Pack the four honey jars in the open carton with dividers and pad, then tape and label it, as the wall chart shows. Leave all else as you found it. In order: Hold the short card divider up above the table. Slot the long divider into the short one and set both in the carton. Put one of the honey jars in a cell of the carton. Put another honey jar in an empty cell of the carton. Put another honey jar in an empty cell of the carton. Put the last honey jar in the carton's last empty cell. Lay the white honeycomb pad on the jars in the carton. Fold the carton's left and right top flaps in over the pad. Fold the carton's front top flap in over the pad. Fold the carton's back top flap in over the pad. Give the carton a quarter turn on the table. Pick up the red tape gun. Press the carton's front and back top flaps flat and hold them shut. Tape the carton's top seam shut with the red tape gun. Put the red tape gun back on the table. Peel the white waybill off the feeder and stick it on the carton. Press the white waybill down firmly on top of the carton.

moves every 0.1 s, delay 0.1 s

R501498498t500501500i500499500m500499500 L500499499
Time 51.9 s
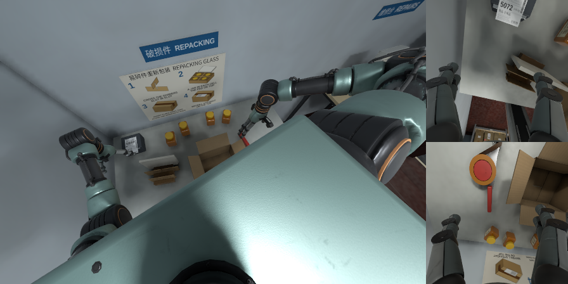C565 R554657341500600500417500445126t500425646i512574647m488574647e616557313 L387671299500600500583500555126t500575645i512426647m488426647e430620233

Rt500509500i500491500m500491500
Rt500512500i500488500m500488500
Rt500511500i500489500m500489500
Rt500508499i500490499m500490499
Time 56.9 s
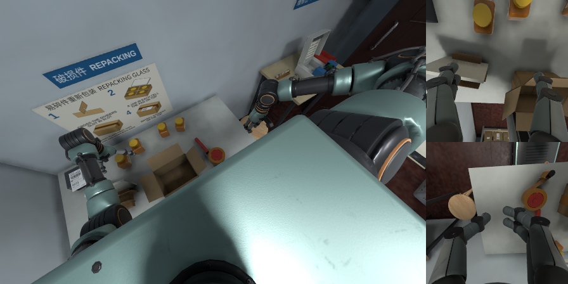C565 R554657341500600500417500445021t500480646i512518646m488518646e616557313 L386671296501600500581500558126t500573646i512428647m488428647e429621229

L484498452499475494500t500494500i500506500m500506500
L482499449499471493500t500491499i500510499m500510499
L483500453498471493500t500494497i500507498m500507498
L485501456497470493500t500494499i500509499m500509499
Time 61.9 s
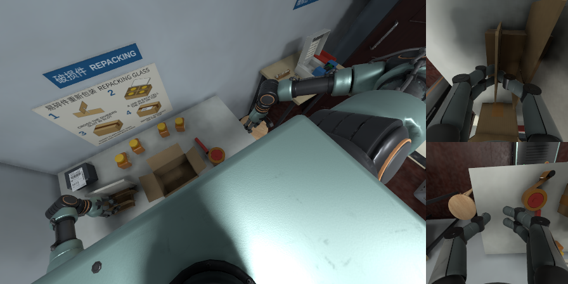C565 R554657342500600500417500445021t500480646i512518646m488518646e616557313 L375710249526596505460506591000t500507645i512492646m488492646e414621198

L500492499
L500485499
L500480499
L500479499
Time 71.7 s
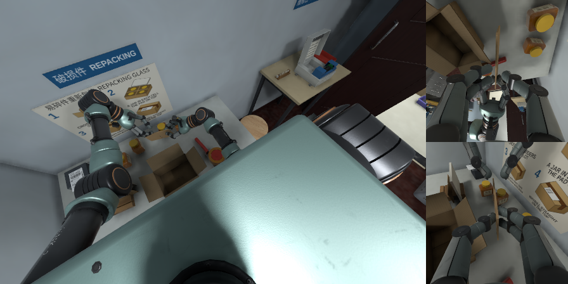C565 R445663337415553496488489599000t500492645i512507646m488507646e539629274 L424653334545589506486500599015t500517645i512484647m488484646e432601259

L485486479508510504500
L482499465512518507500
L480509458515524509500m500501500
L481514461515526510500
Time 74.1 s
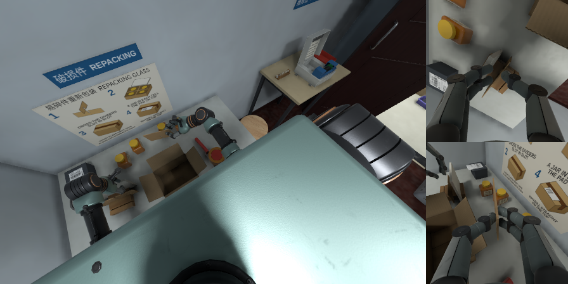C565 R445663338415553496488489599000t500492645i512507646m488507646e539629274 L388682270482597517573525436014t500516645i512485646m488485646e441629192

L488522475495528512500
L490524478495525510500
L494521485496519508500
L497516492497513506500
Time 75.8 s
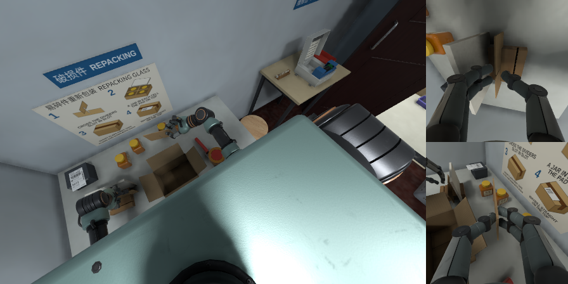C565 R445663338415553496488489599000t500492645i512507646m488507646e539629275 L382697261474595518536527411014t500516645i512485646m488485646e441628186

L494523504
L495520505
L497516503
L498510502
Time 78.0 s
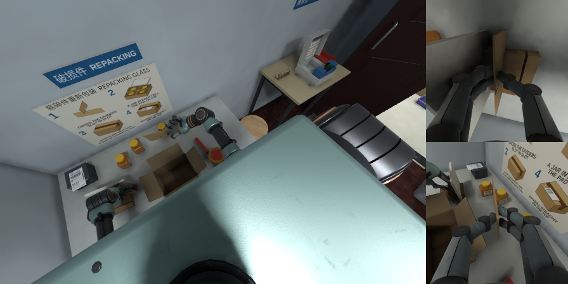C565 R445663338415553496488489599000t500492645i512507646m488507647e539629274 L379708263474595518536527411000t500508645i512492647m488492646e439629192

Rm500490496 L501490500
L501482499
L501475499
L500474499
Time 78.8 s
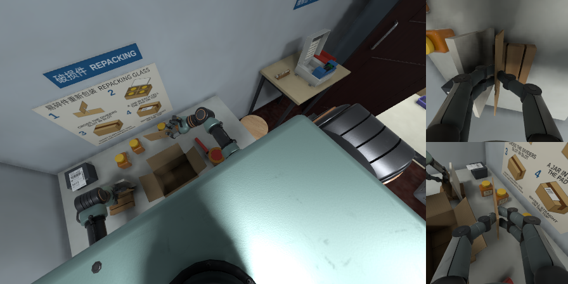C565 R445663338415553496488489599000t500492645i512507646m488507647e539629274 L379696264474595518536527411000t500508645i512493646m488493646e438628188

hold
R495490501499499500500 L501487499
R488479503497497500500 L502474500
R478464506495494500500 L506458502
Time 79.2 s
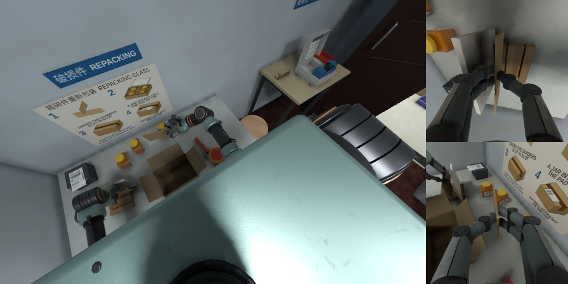C565 R442659338415553493487491599000t500492645i512507646m488507647e536628276 L379691264474595518536527411000t500508645i512493646m488493646e438628186

R470454507492491499500 L513448505
R466448508491489498500 L523446509
R466448508491488497500 L532452513500502499500
R468449508493488497500 L542460519498509497500
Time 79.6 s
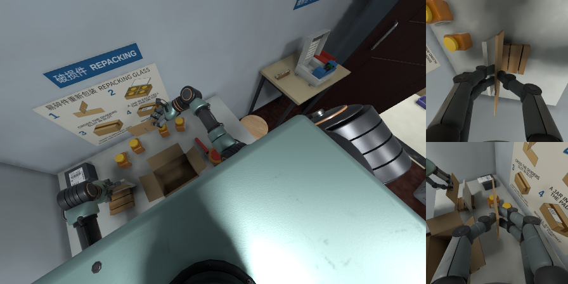C565 R429639341419553475472503596000t500492645i512507646m488507647e522620292 L388670267474595519535527410000t500508645i512493646m488493646e442629189

R473455507495490497500 L546470524496517495500
R480466505497494497500 L543476531496524493500
R487476502498496498500 L535479537497528492500
R494488500 L526482540499530492500
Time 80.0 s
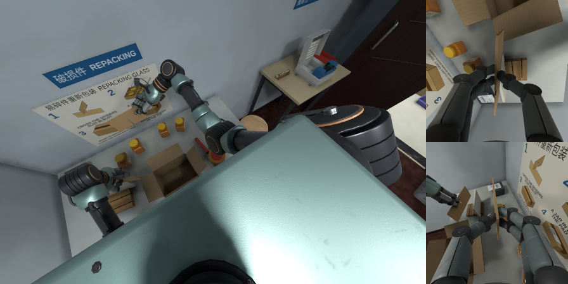C565 R419625343425555463462510592000t500492645i512507646m488507647e511609302 L405659280489597520507521402000t500508645i512493646m488493646e454630207

L518486538500530492500
L512487538501530493500
L509488538503530494500
L507489538504530494500
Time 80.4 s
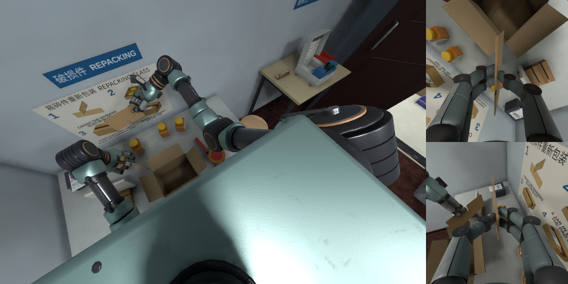C565 R419624343425555463462510592000t500492645i512507646m488507647e510608303 L410655294505598521473522406000t500508645i512493646m488493646e451628220

R501499499 L506489538505530494500
L504489539505530495500
L504490539506529496500
L505489540506528497500
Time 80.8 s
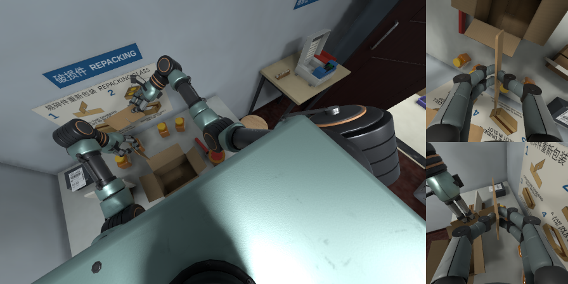C565 R419624343425555463462510592000t500492645i512507646m488507647e511609303 L413651311522595521438531428000t500508645i512493646m488493646e442623233

L505489538506525497500
L504491531505519498500
L503494522504513499500
L502496510
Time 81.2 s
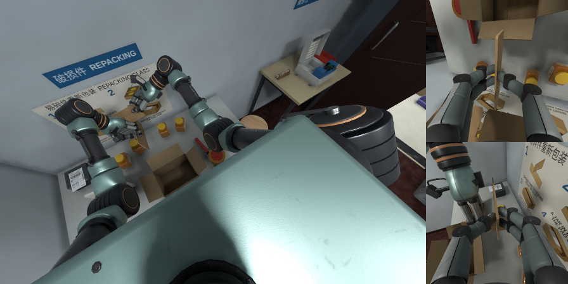C565 R419624343425555463462510592000t500492645i512507646m488507647e511609302 L415647326533592519419538455000t500508645i512493646m488493646e435612248

L501497502
L501499499501500500500
hold
hold
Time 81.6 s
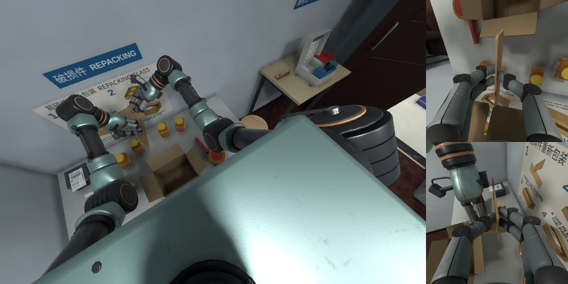C565 R419624343425555463462510592000t500492645i512507646m488507647e511609303 L415647327534592519418539457000t500508645i512493646m488493646e435611249

L500499499
hold
L500499498
hold
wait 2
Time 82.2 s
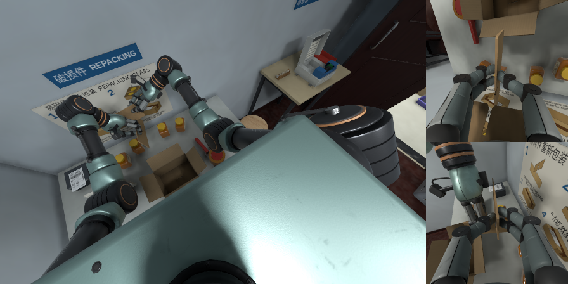C565 R419624343425554463462510592000t500492645i512507646m488507647e511609302 L415647327534592519418539457000t500508645i512493646m488493646e434611249

R502502498500501499500
R503506497501501498500
R504512496
R506518497501501499500
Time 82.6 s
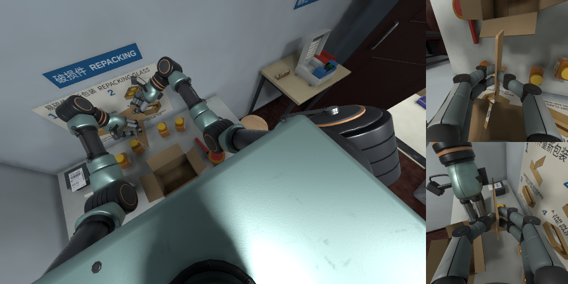C565 R419627342425556464463510592000t500492645i512507646m488507647e511610301 L415647327534592519418539457000t500508645i512493646m488493646e434611249

R507522498
R508523498
R507520498
R506516499
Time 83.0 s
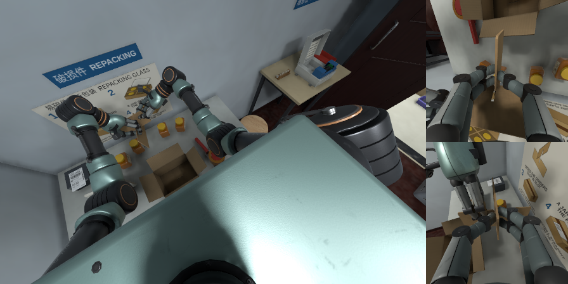C565 R422637342425557465464510593000t500492645i512507646m488507647e514613299 L414647327534592519418539457000t500508645i512493646m488493646e434611249

R505514498
R505516498
R505516498
R506516498
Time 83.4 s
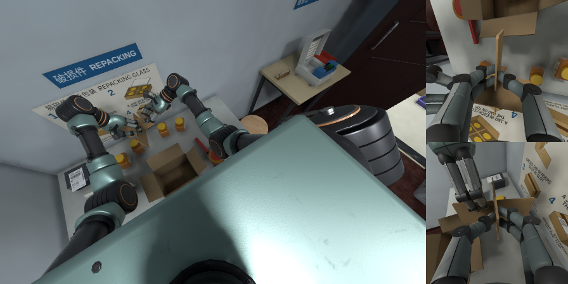C565 R424643342425557465464510593000t500492645i512507646m488507647e516614299 L414647327534592519418539457000t500508645i512493646m488493646e434611249

R505512498
R504508499
hold
R501500499
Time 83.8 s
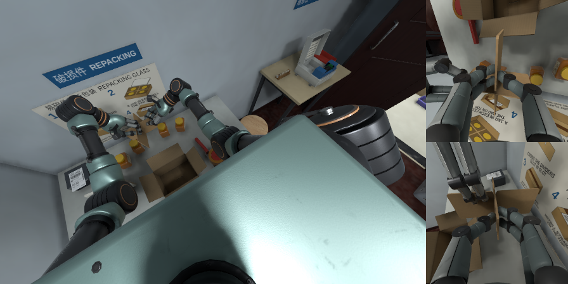C565 R425648341425557465464510593000t500492645i512507646m488507647e517615298 L414647327534592519418539457000t500508645i512493646m488493646e434611249

hold
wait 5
Rt500506497i500495498m500495497
Rt500501500i500499500m500499500
Rt500499500i500502500m500502500
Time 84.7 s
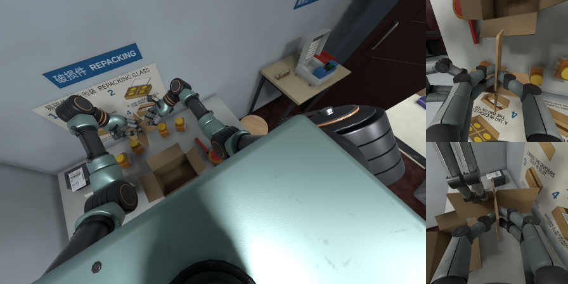C565 R425647341425557465464510593000t500491645i512507647m488507647e517615298 L414647327534592519418539457000t500508645i512493646m488493646e434611249

Rt500497500i500503500m500503500
Rt500496500i500504500m500504500
Rt500493500i500507500m500507500
hold
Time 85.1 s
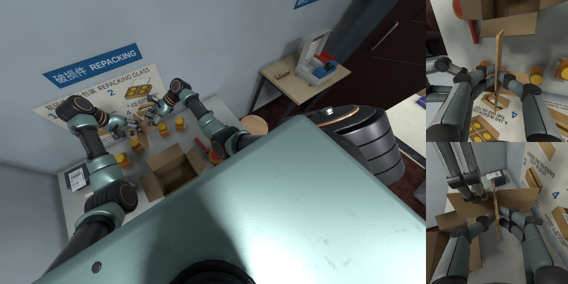C565 R425647341425557465464510593008t500487646i512512647m488512647e517615298 L414647327534592519418539457000t500508645i512493646m488493646e434611249

hold
hold
hold
R505496500
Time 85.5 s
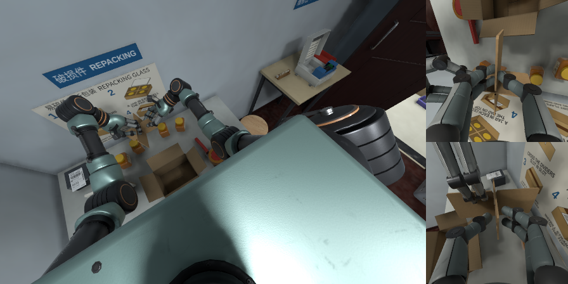C565 R425647341425557465464510593016t500483645i512516647m488516647e517615298 L414647327534592519418539457000t500508645i512493646m488493646e434611249

R512490504
R519485507
R523482509
R520485507
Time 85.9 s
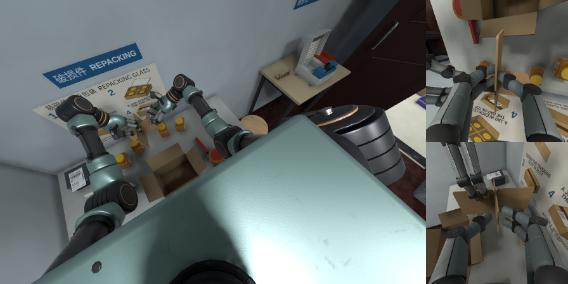C565 R432642344425557465464510593016t500483645i512516647m488516647e522616300 L415647327534592519418539457000t500508645i512493646m488493646e434611249

hold
hold
R500499499
hold
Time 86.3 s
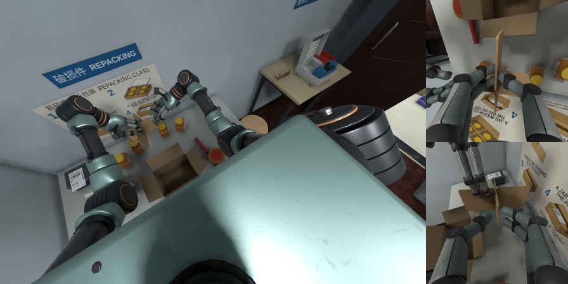C565 R434641345425557465464510593016t500483645i512516647m488516647e523617301 L414647327534592519418539457000t500508645i512493646m488493646e434611249

R503497500 L501500492
R506495501 L504501481501500501500
R509493502 L507504464502500503500
R509493502 L510506447503501505500
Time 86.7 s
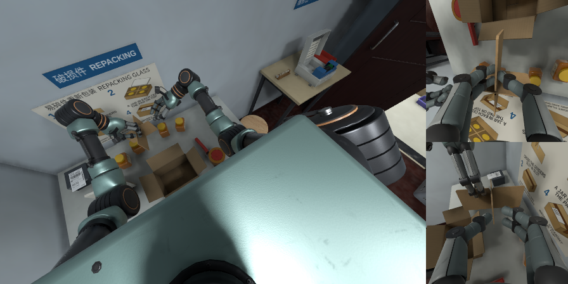C565 R436640346426557465464510593016t500483645i512516647m488516647e524617301 L415647322533592520418538457000t500508645i512493646m488493646e436614246

R506494501 L512508437504503507500
R503496499 L512508433505505510500
R501498499 L512508432505508512500
L512508434503511512500
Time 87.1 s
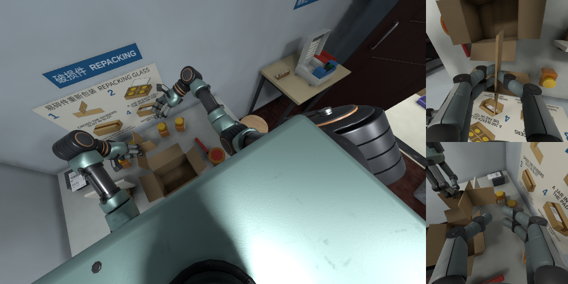C565 R437638347425557465464510593016t500483645i512516647m488516647e525617302 L420651297522594525412531464000t500508645i512493646m488493646e447626226

L512508437501515511500
L510508440500518509500
L510508442498520507500
L509508445497521505500
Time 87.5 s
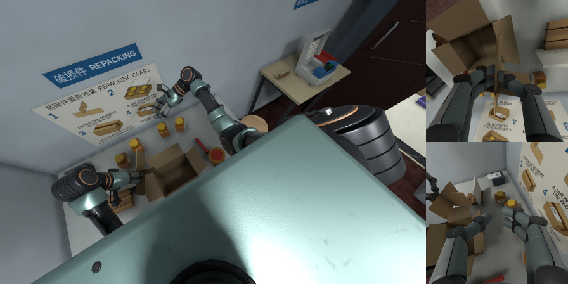C565 R437638347425557465464510593016t500483645i512516647m488516647e525617303 L425655269513597522402516488000t500508645i512493646m488493646e458630195

L509507445496522503500
L508507447497521501500
L508507447498520500500
L508507449499518499500
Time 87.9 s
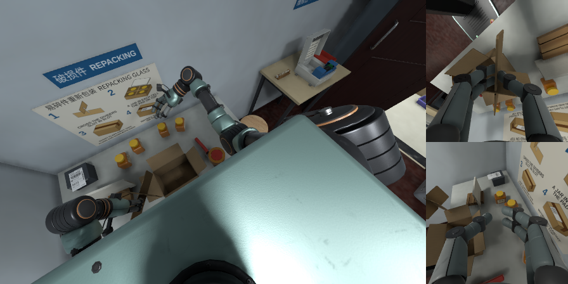C565 R437638348425557465464510593016t500483645i512516647m488516647e525617303 L428658246516598514403513518000t500508645i512493646m488493646e449623167

L508505459500514499500
L506503471500509499500t500488494i500510495m500508497
L504501486500504499500
hold
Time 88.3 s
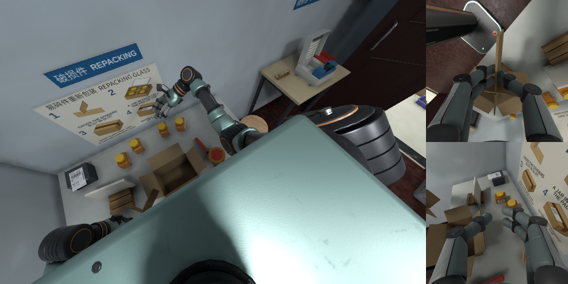C565 R437638348426557465464510593016t500483645i512516647m488516647e525617304 L431660234519598511406514532000t500508645i512493646m488492646e436610150

hold
L501499500
hold
B502499496
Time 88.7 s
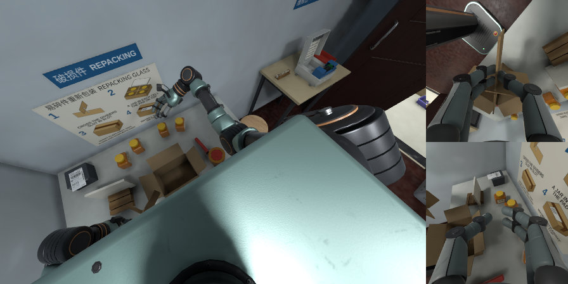C565 R437638348425557465464510593016t500483645i512516647m488516647e525617303 L431660233519598511406515532000t500508645i512493646m488492646e435609149

B507495484
B514489466
L502499503500500500500 B520484450
B525480439
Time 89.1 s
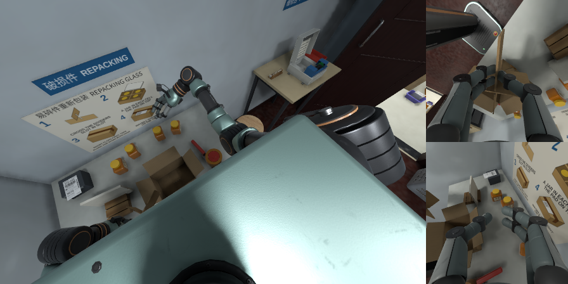C564 R437638349426557465464509593016t500483645i512516647m488516647e524617305 L431660235519597512407515532000t500508645i512493646m488492646e437610149

B527478433
B528478432
B525481439
B520484449
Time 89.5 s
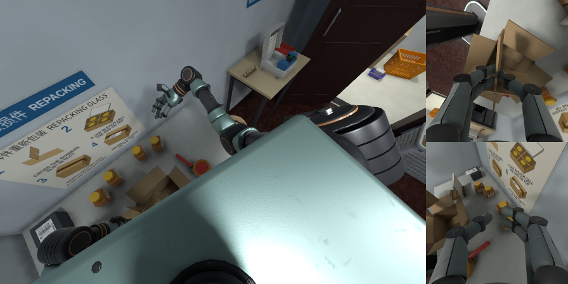C565 R437638347425557465464510593016t500483645i512516647m488516647e525616301 L431660233519598511406515532000t500508645i512493646m488492646e435609147

B514488463
B507494481
hold
Li500508497
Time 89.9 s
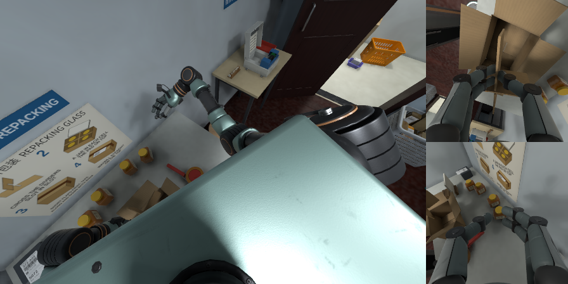C565 R437638347425556465464510593016t500483645i512516647m488516647e525617301 L431660233519598511406515532000t500508645i512493646m488492646e434608147

hold
hold
hold
hold
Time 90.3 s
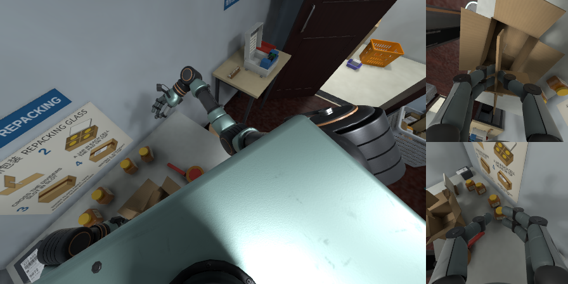C565 R437638348426557465464510593016t500483645i512516647m488516647e525617304 L431660234519597512407515532000t500508645i512493646m488492646e435609149

hold
hold
hold
hold
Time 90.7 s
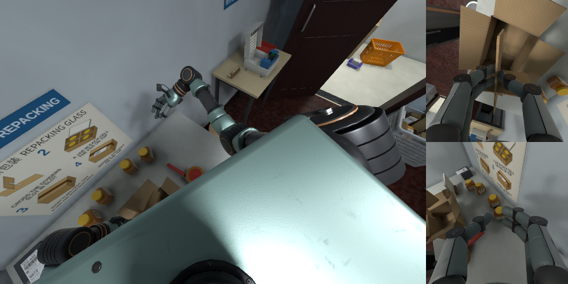C565 R437638348425557465464510593016t500483645i512516647m488516647e525617303 L431660233519597511406515532000t500508645i512493646m488492646e435609149

L501507499
L501516500501500501500
L502526499501499502500
L502533498501499503500
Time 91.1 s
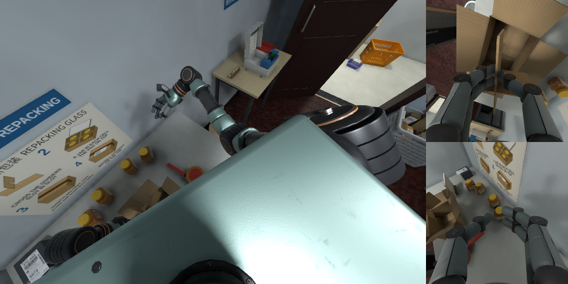C565 R437638348426557465464510593016t500483645i512516647m488516647e525617303 L431666233518598512406513532000t500508645i512493646m488492646e442611149

L502537498502500504500
L501534498502500504500
L500529499
L500526499
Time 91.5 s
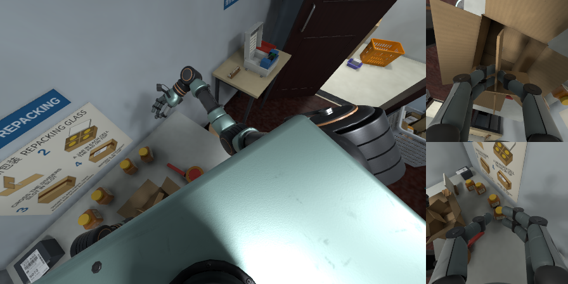C565 R437638348425557465464510593016t500483645i512516647m488516647e525617303 L431681233514598514406509532000t500508645i512493646m488492646e455614152

L500527500
L501531500
L501533500
L501534499
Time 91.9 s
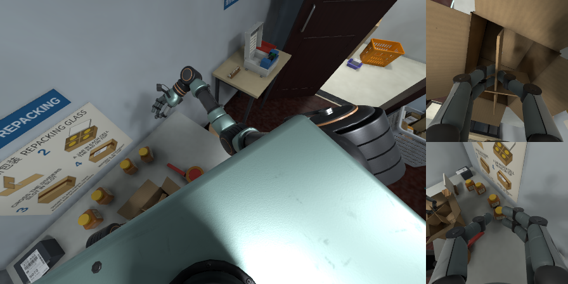C565 R437638348425557465464510593016t500483645i512516647m488516647e525617303 L431692233514598514406509532000t500508645i512493646m488492646e459616155

L499529500500505500500
L498522501500510500500
L497518501500513500500
L497516501500514500500
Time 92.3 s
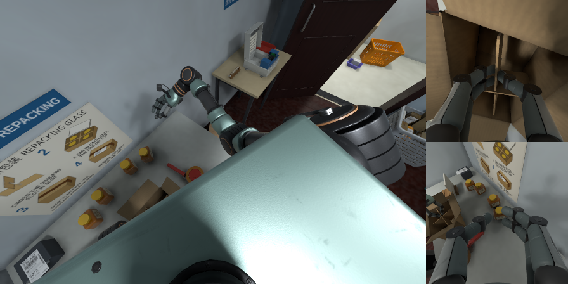C565 R437638348425557465464510593016t500483645i512516647m488516647e525617303 L430704233516598512410509543000t500508645i512493646m488492646e459620162

L497512502500514500500
L498507501500512500500
L498503501500508501500
L499502500500505501500t500491495i500507497m500507497
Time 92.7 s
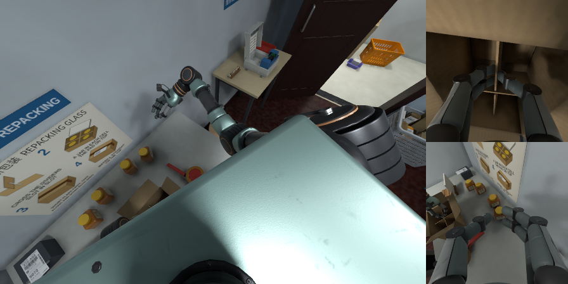C565 R437638348425557465464510593016t500483645i512516647m488516647e525617303 L429708234517598509418509557000t500508645i512493646m488492646e458622165

L500501500500503500500t500497499i500502499m500502499
Lt500501500i500499500m500499500
Lt500502500i500498500m500498500
Lt500503500i500497500m500497500
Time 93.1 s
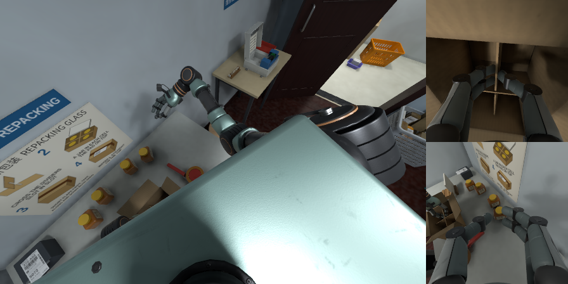C565 R437638348425557465464510593016t500483645i512516647m488516647e525617303 L429709234518598509420509559001t500509646i512492647m488491647e458623166

Lt500504500i500496500m500496500
Lt500507500i500493500m500493500
hold
hold
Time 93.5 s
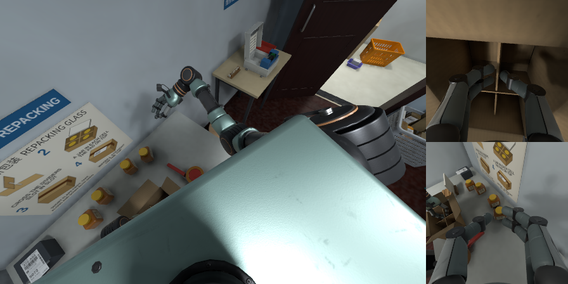C565 R437638348425557465464510593016t500483645i512516647m488516647e525617303 L429709234518598509420509559013t500516645i512486646m488485646e458622166

hold
Li500499500
hold
hold
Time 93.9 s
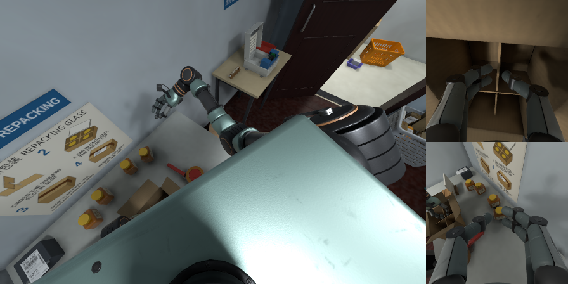C565 R437638348425557465464510593016t500483645i512516647m488516647e525617303 L429709234518598509420509559017t500517645i512484646m488483646e458622166

L499490498
L498480498
L496465498
L494453497499499501500t500504500i500496500m500496500
